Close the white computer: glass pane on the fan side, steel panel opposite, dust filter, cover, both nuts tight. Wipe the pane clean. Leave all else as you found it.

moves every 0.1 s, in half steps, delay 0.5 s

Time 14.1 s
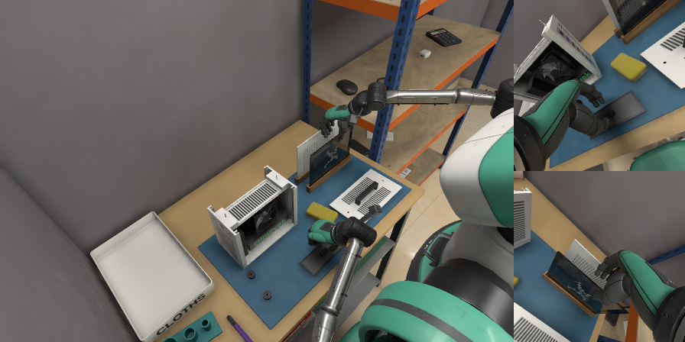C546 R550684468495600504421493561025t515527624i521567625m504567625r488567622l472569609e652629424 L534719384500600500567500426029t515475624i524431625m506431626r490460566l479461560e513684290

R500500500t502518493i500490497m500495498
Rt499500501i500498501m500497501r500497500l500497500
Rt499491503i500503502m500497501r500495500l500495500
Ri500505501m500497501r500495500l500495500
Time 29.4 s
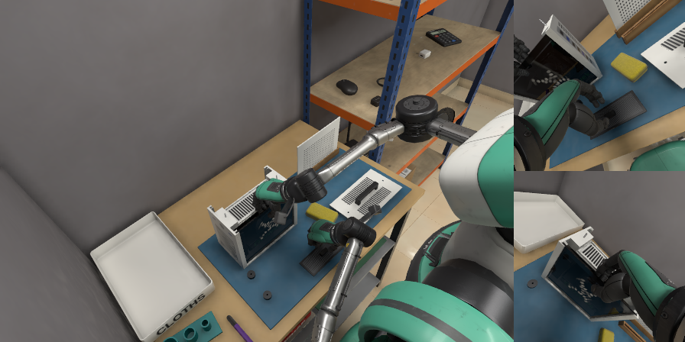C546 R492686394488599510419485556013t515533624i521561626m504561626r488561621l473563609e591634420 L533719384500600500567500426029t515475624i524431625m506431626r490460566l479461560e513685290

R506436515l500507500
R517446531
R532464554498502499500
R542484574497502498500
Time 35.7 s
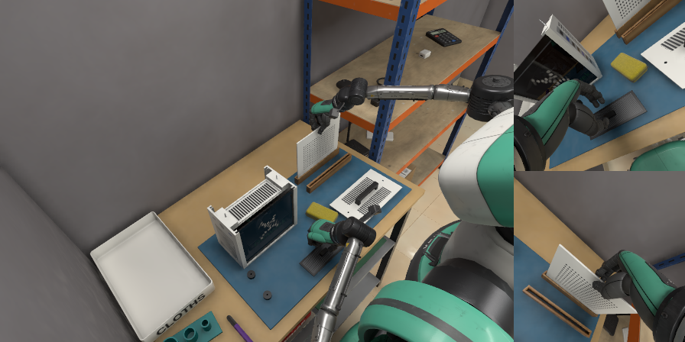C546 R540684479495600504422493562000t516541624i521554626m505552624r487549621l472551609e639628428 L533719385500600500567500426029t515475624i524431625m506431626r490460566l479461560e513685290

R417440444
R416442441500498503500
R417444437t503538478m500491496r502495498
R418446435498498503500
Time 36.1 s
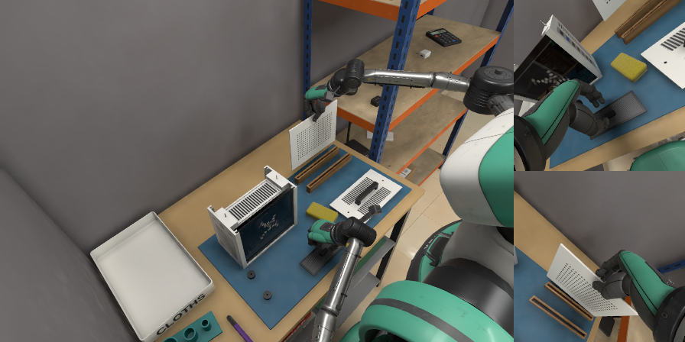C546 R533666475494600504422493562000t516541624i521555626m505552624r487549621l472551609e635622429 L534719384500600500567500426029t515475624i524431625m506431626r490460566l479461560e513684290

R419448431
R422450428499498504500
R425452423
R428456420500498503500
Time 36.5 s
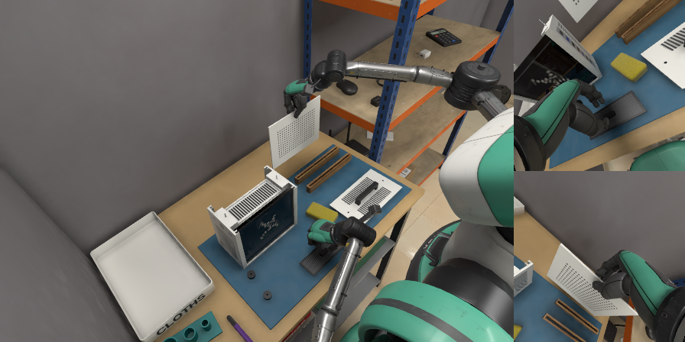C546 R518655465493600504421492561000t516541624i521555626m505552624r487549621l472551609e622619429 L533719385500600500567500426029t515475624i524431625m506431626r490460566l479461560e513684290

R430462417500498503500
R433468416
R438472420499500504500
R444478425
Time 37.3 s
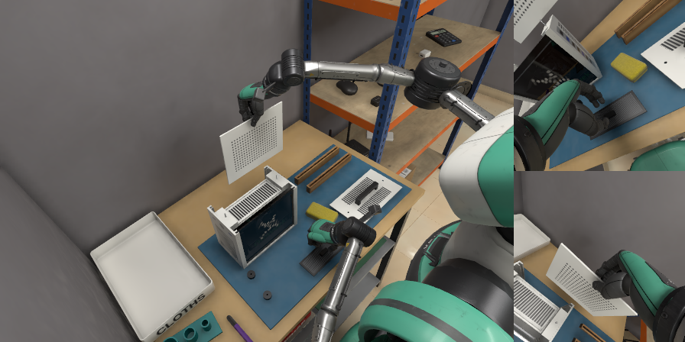C546 R486637436489599502420490559000t516541624i521555626m504552625r488549621l472551609e593610421 L533719385500600500567500426029t515475624i524431625m506431626r490460566l479461560e513684290

R494508491
R500506497
R501502498
hold
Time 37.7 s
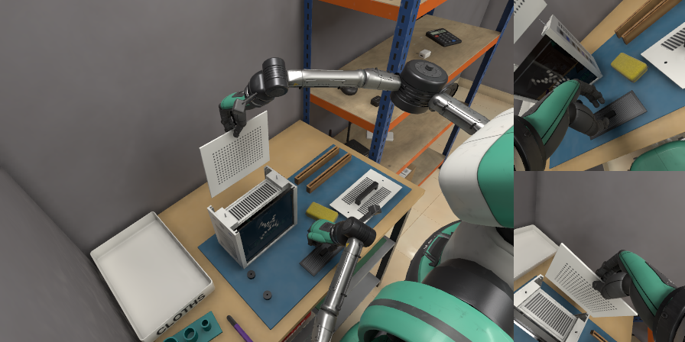C546 R475634420488599502420489558000t516541624i521555626m504552625r488549621l472551609e584607415 L533719384500600500567500426029t515475624i524431625m506431626r490460566l479461560e513684290

hold
hold
hold
hold
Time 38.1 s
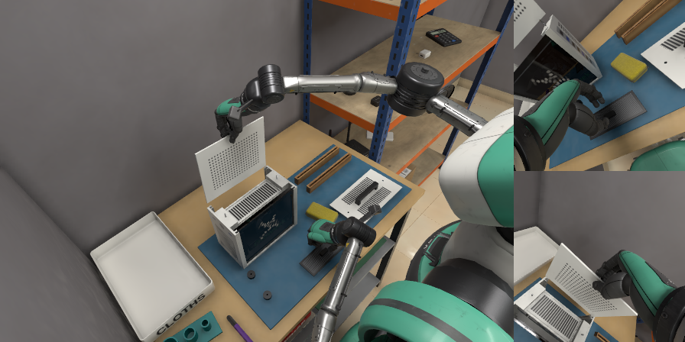C546 R473635418487599501420489558000t516541624i521555626m504552625r488549621l472551609e582608414 L533719385500600500567500426029t515475624i524431625m506431626r490460566l479461560e513684290

R500498500
R500502500
R501504498
R501508498
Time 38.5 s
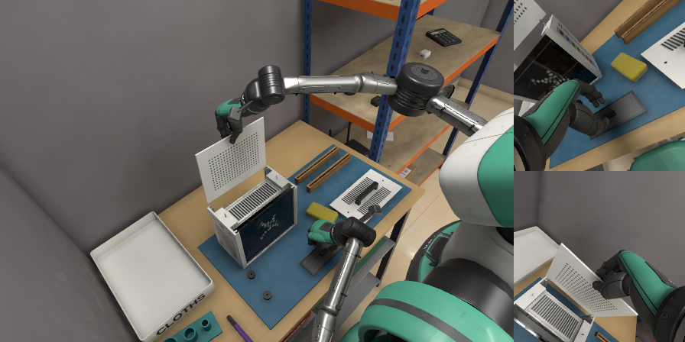C546 R473636417487599501420489558000t516541624i521555626m504552625r488549621l472551609e582608414 L533719385500600500567500426029t515475624i524431625m506431626r490460566l479461560e513684290

R503508500
R503510500
R503508502t501537479m501492495
R505506504
R506502505
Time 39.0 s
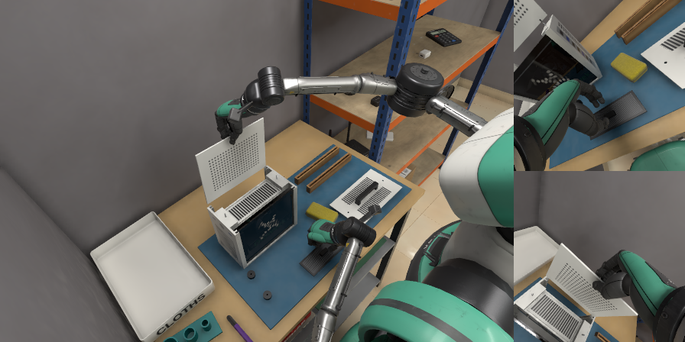C546 R473637417487599501420489559000t516541624i521555626m504552625r488549621l472551609e582609414 L533719385500600500567500426029t515475624i524431625m506431626r490460566l479461560e513684290

R506498502
R504498501
hold
hold
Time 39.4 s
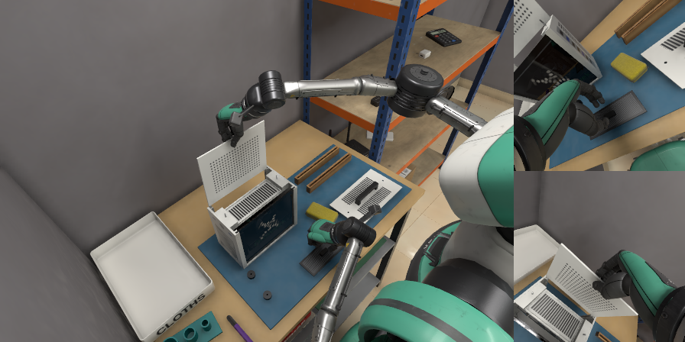C546 R473639418487599501420489558000t516541624i521555626m504552625r488549621l472551609e583610415 L533719385500600500567500426029t515475624i524431625m506431626r490460566l479461560e513684290

hold
hold
hold
R502500501
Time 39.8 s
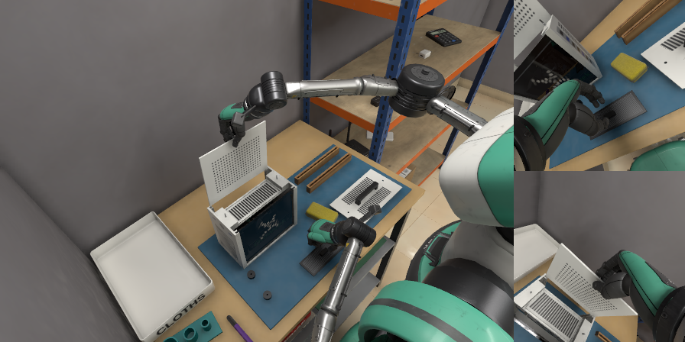C546 R474640418487599501420489558000t515541624i521555626m504552624r488549621l472551609e584610416 L533719385500600500567500426029t515475624i524431625m506431626r490460566l479461560e513684290

R502504501
R500510500
R501512498
R501512498
R502508501500502500500
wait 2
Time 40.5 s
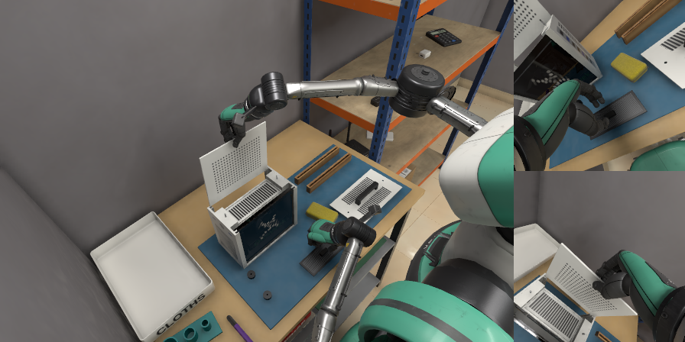C546 R474640419487599501420489559000t515541624i521555626m504552624r488549621l472551609e584610416 L533719385500600500567500426029t515475624i524431625m506431626r490460566l479461560e513684290

R501498498
hold
R500502497501500498500 L501502498t500498500i500502500m500502500
R495520494505500496500 L501518496500502500500t500496500m500503499l500500499
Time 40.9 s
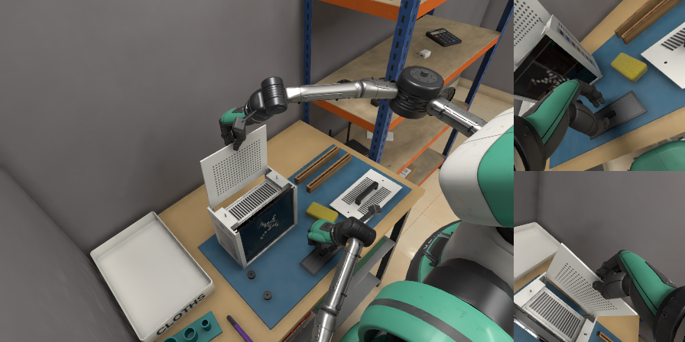C546 R474643419487599501420489559000t515541624i521554626m504552624r488549621l472551609e584612416 L533719385500600500567500426029t515475624i524431625m506431626r490460566l479461560e513684290

R491546488508500493500 L499534494t500499500m500501500l501500500
R490576487508500493500 L499540494t500496499i500502499m500503499
R490596487506500492500t500536479i498473485m501492496r501494497 L500534497t501491498i499504499m500505499r500500497l500500497
R495608494 L501522498t500497500i500503500m500504500r500499500l499500500
R500610497 Li500502501m500503501r500500501l500500501
R503602500 Lt499501502i500502501m500503501
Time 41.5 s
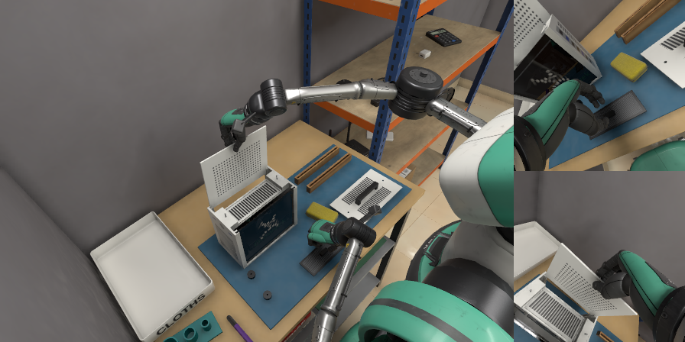C546 R474645418488599502420489559000t515541624i521555626m504552624r488549621l472551609e583612415 L534720384500600500567500425026t515474624i524432625m506433625r490460566l478461560e513684289

R504586498 Lt499499501i500504500m500505500
R501564498 L500498500t500496500i500505500m500505500
R501544498 Lt500495500i500505500m500505500
R501528498 Lt500499500i500505500m500501500
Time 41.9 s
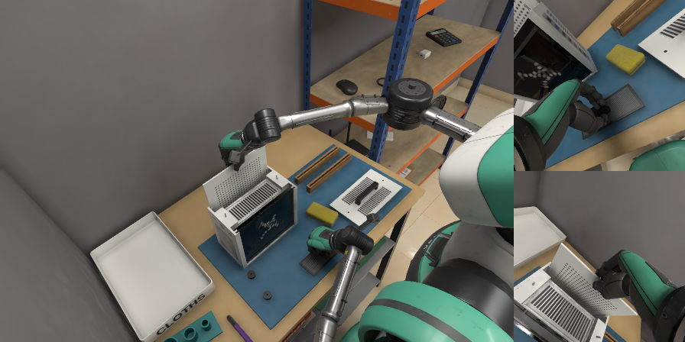C546 R472663416493600506420490559000t515541624i521554626m504552625r488549621l472551609e580618413 L533727384500600500566500425015t516467623i523436624m506437624r490460565l478461558e514685287

R501520498t499528486i498479490m501494497r501495498 Li500505500
Rt499510496i499493497m500498499r500498499 Lt501492498i500502499m500504498r500500499l500500499
Rt500499500i500501500m500501500r500501500l500501500 Lt501485495i499504498m499507497r500500497l500500497
Rt500499500r500502500l500502500 Lt502480493i498506497m499509496l501500497
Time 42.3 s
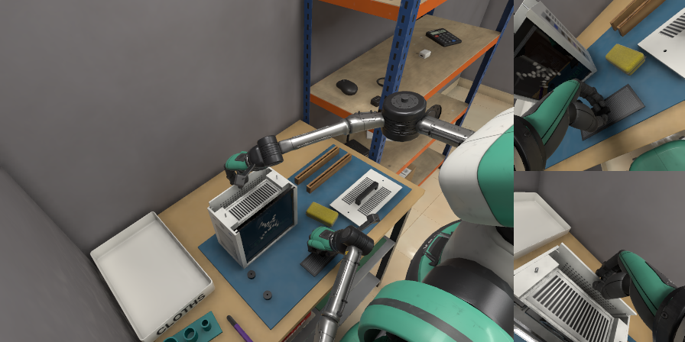C546 R472682417493600506420490559000t515541624i521554626m504552625r488549621l472551609e579627413 L533727384500600500566500425011t515468625i524440625m506442625r490460566l479461560e514685287

Rt500499500i500501500m500502500r500502500l500503500 Li498508497r500500497
Rt500498500i500502500m500502500r500502500l500503500 Lm499510496r500500497l501499498
Rt499494500i500505499m500507500r500507500l500506500 Lr500500497l500500498
Ri500505499m500506500r500508500l500510500 Lr500500497l500500498
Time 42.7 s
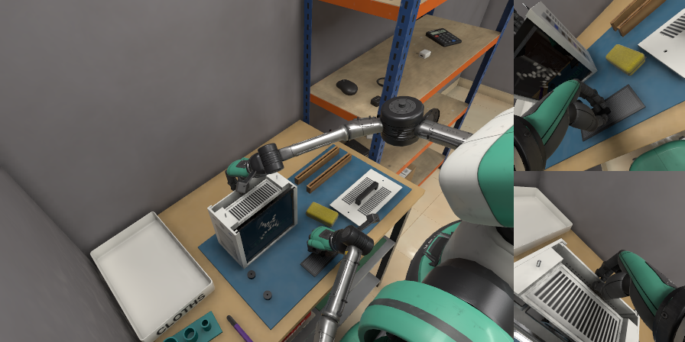C546 R472687417493600507420490559000t516540624i522555626m504552625r488549622l472551609e579629412 L533727384500600500566500425009t515467625i524443626m507443626r490460566l479461560e514685287

Ri500503499r500508500l500507500 Lr500500497l500500498
Rl500505500
Ri500499500 Lt501483494r500499498l500499498
R501498498t500497501
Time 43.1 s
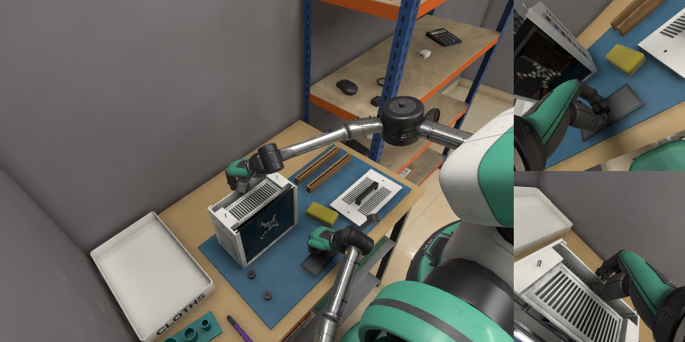C546 R472687416493600507420490559004t516538624i521558626m504555625r488552622l472554609e579629412 L533727384500600500566500425007t515465624i523442625m506444625r490460562l479461556e514685287

R501494498
R500490500 Lr499499499l500499499
R500488500t500497501
R500490500t500499500
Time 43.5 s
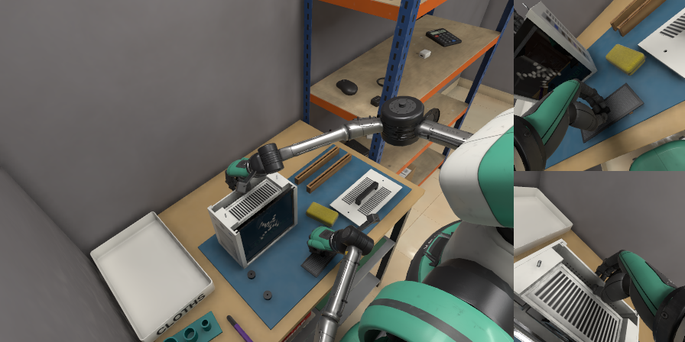C546 R472687416493600507420490559012t515534624i521562625m504561625r488561622l472563609e579629412 L533727384500600500566500425007t515465624i523442625m505444626r490460559l479460554e514685287

Rt500501500 Lr500499499
hold
hold
hold
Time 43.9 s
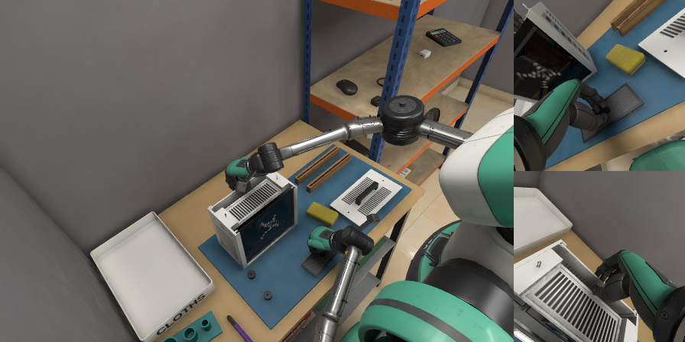C546 R472686416493600507420490559014t515532624i521561625m504561625r488561622l472564609e579628412 L533727384500600500566500425007t515465624i523443625m505444626r490459558l478459552e514685287

R501474498t500497499i500503500m500503500r500503500l500503500
R504448501t500492499i500508500m500509500r500509500l500508500
R516438505t500489500i500511500m500512500r500511500l500511500
R534450508
R559472515498502499500m500504500
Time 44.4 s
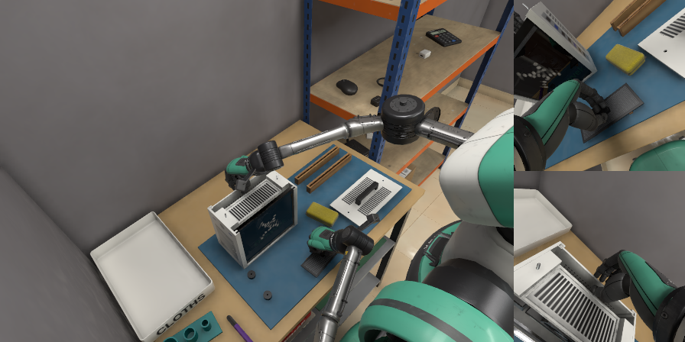C546 R472685416493600507420490559014t515532625i521561625m504561625r488561622l472564609e579628412 L533727384500600500566500425007t515465624i523443625m505444626r490458556l478459551e514685287

R581492522498504499500t500498500 L500496500
R601506526497504498500 L500476500
R611510529497504498500 L496450502
R614514529497506498500 L483426502t500483494r500499499e479486514
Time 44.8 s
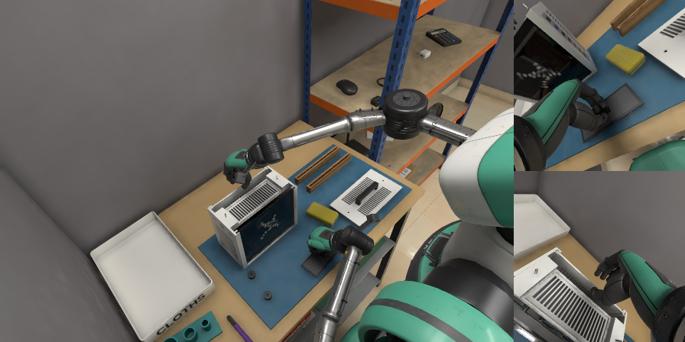C546 R473677417492599507420490559028t515525624i521569625m504569625r488569622l472571609e581624414 L533727384500600500566500425007t515465624i523443625m505444626r490458556l478459551e514685287

R613520526498506496500 L469412504e471480518
R612526525496504495500 L458402506e469478521
R612530525496504495500 L454400508498500499500e472478527
R612534525497504498500 L453400509e473476529
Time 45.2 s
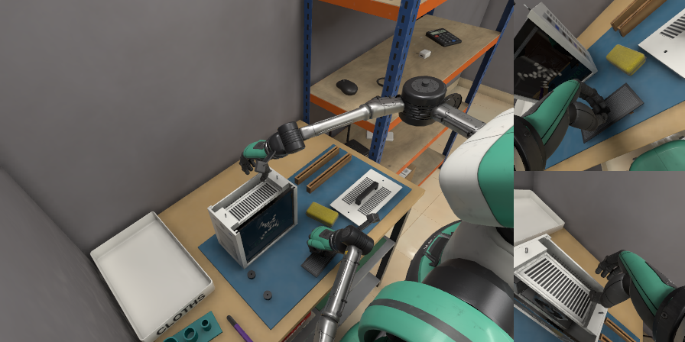C546 R488674420493600506421491560037t515521624i521573625m504573625r488573622l472575609e595622423 L533726384500600500566500425007t515465624i523443625m505444626r490458556l478459551e513685287

R611538522497506498500 L449402511e473472532
R608540519497506498500 L444406515e472470534
R607544518 L439412517e472468534
R604546519497504498500 L432420524e472464534
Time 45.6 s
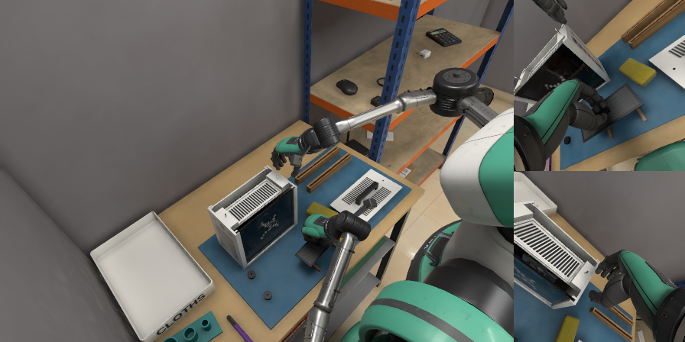C546 R511677426494600505423492563037t515521624i521573625m504573625r488573622l472575609e616622429 L528709384500600500566500425007t515465624i523443625m505444626r490457556l478459551e509682290

R603548520498504496500 L424430530
R603552520498506496500 L416450541
R602554517497506498500 L412470549
R601554516497504498500 L412488553
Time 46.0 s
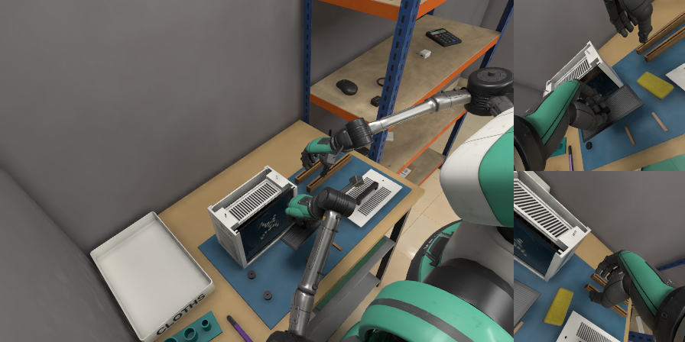C546 R534685431496600503425494566037t515521624i521573625m504573625r488573622l472575609e638624428 L518689387500600500566500425007t515465624i523443625m505444626r490457556l478459551e503676297

R594552516497504498500 L420500552
R578550514 L435508543
R560546510498504499500 L450512532
R536544505 L470520520
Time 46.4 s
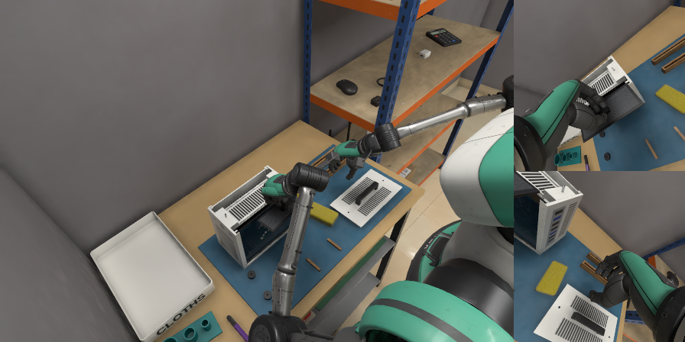C546 R555695435498600502427497568037t515521624i521573625m504573625r488573622l472575609e657625422 L502675393500600499566499425007t515465624i523443625m505444626r490457556l478459551e498669303

R514538501 L486526509
R503526500 L496520502
hold
hold
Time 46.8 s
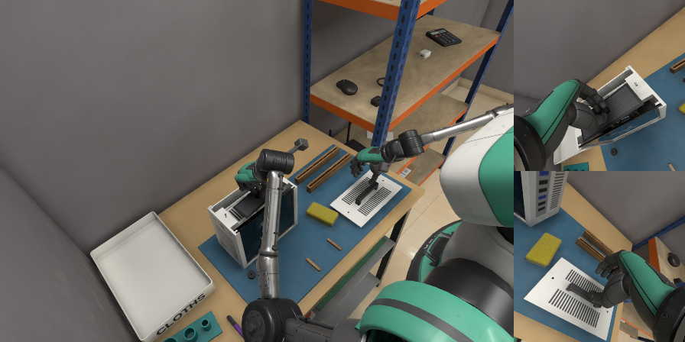C546 R574706438499600501429499571037t515521624i521573625m504573625r488573622l472575609e671624414 L486674403501600499566499425007t515465624i523443625m505444626r490457556l478459551e495663309

hold
hold
R498512499 L500510500502504504500
R496528499500498497500t500503500i500498500m500498500r500497500l500497500 L500518500504510508500
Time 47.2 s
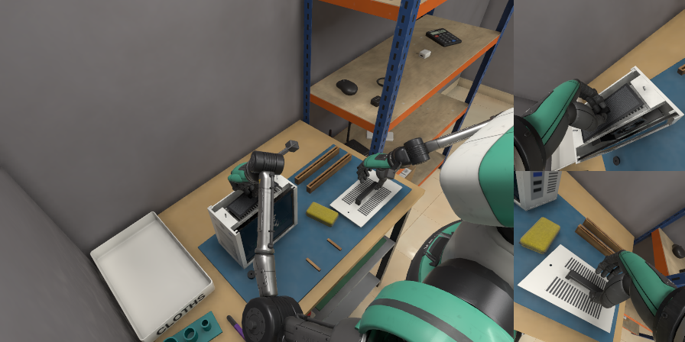C546 R579713439499600500430499571037t515521624i521573625m504573625r488573622l472575609e671625413 L482678406500600499566499425007t515465624i523443625m505444626r490457556l478459551e496663309

R497534498t500505500i500496500m500495500r500495500l500495500 L500522500502510507500
R497530498 L503520500502506504500
R501526498i500499500m500499500 L501518498t500484495i499509497m500510495
R501522498t501508498i500497499m500499499 L501514498
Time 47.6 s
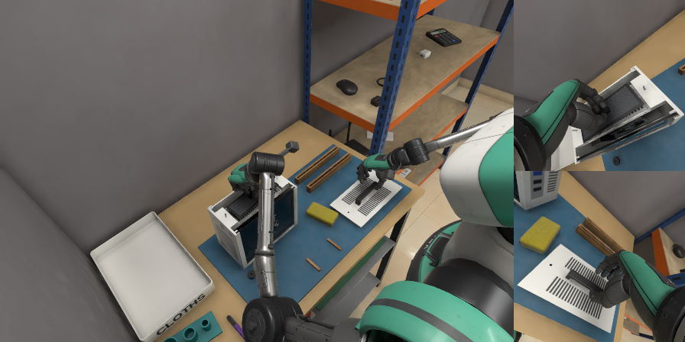C546 R579714439499600500430499571037t515521624i521573625m504573625r488573622l472575609e671625413 L482678406500600500566500425007t515465624i523443625m505444626r490457556l478459551e496664309

R500512500t500501500i499500500m500499500 L500508500
Rt500505499i500497500m500498500
Rt501510497i500495499m500497499
Rt500500501i500497501m500497501r500497500l501497500 Lt500487496i498506498m500507497
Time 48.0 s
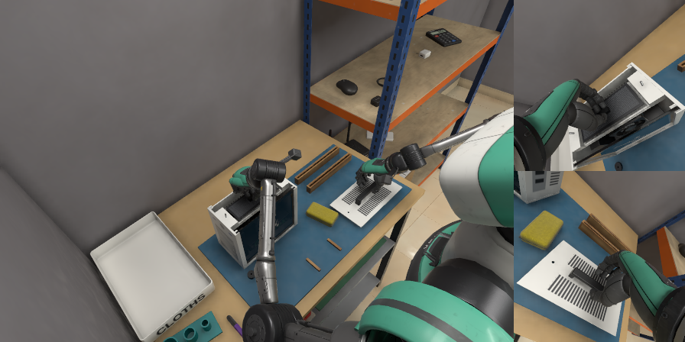C546 R578719438500600500429500571029t515525624i521569625m504569625r488569622l472571609e668627415 L482682406496600501562504422007t515465624i523443625m505444626r490457556l478459551e496666306

Rt500495502i500498501m500497501r500495500l501495500 Lt500496499i499502499m500502499
Ri500503501m500496501r500495500l500495500 Lt500501500i500499500m500499500
Ri500503500m500495500r500495500l500495500 Lt500501500
Rm500494500r500495500l500495500 Lt500502500i500498500m500498500
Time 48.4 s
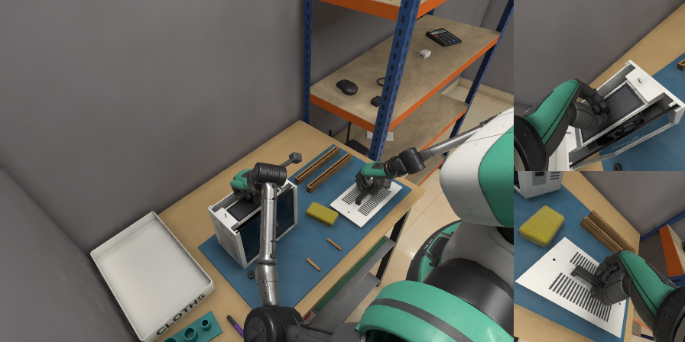C546 R578723438500600500429500571024t515529624i521568625m504568625r488568622l472570609e667628416 L482684406496600502562504422007t515466625i524443625m506444626r490457556l478459551e496666305

Rt500507498i500495499m500499499l500496500 Lt500502500i500498500m500498500
R501500498t501513496i500491498m500499498 Lt500505500i500494500m500493500r500501501l500501501
Rt501518495i500489498m500498498 Li500494500m500493500r500501502l500501504
Ri500493498r500497499 Lr500502506l500501503
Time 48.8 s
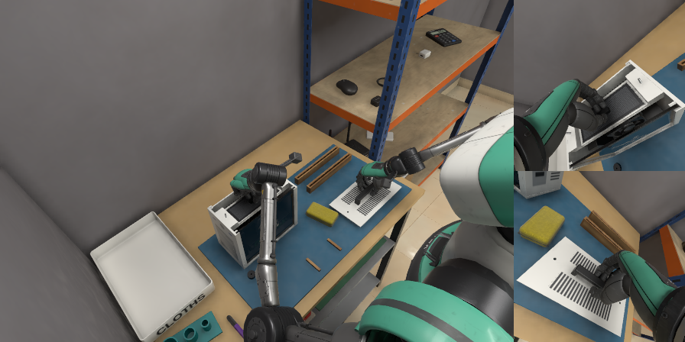C546 R578722438500600500429500571022t515528625i521565626m504564626r488564622l473566609e667628416 L482684406496600502562504422009t515467625i523442626m506443626r490457556l478459551e496666306

Ri499493498m500496498l500499500 Lr500501504l501501506
Ri499492498m500495499r500496498l500498500 Ll501501504
Lr500502503l501501504
Rr500497499
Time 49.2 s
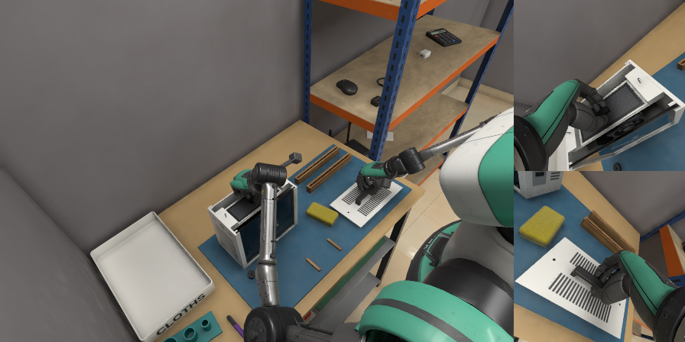C546 R578723438500600500429500571016t515531624i521563625m504561625r488559622l472561609e667628416 L482684406496600502562504422015t514470625i524439626m506440626r490458556l478459551e496666305

Lr500500502
Lr500500502
Lr500499502
hold
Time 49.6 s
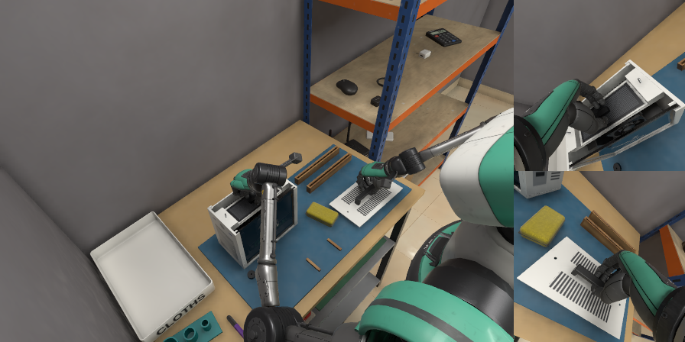C546 R578723438500600500429500571014t516533624i521562625m504561625r488559622l472560609e667628416 L482684406496600502562504422023t514473625i524434626m506434626r490459561l479461558e496666305

R500500500
hold
hold
hold
hold
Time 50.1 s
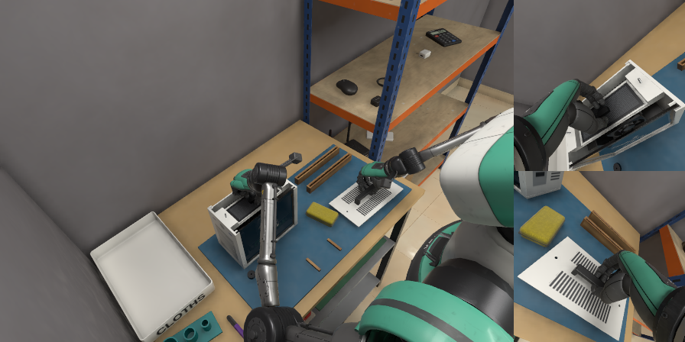C546 R578722438500600500429500571013t516533624i520562625m504560625r487559621l472559609e667628416 L482684406496600502562504422023t514473625i524434626m506434626r490460565l479461560e496666305

hold
R500502500t499514495i500492497m501496498
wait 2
R500500500
R497486500 L500488500t501504500i500495500m500495500
R494462501 L501464498t501506500i500493500m500493500
R482434501 L503450490501498498500
R462414501 L508454473501492498500
R444404500 L512472448501484498500e489504474
R436400502 L518492426504474498500e494518455
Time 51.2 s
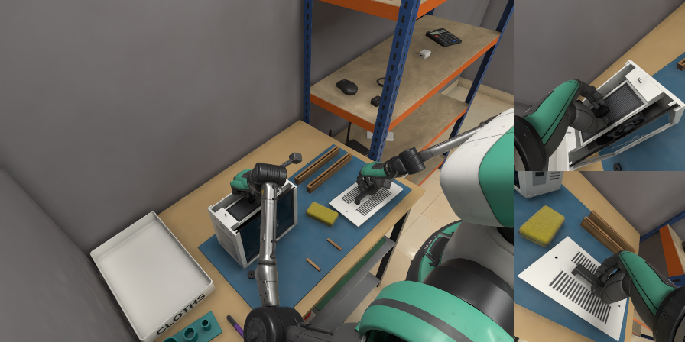C546 R578723438500600500429500571013t516533624i521561625m504560625r487558621l472559609e667628416 L482684406496600502562504422023t514473625i524434626m506434626r490460566l479461560e496666305

R432400501 L522508409504468495500
R430400502e457486527 L523516400504464495500
R427406500e446480532 L521524400504462495500
R422410496 L514534405504462495500
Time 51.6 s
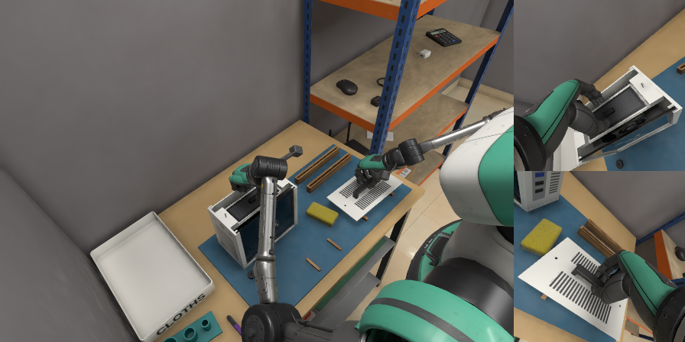C546 R574712439500600500429500571013t516533624i521561625m504560625r487558621l472559609e668626415 L483676404496600502564504423035t515478625i524428626m506428626r490460566l479461560e495665306

R416418491 L503546414504462495500
R410424489 L495554424504462495500
R404432485 L487566438504460495500
R399440481 L481574453504460495500
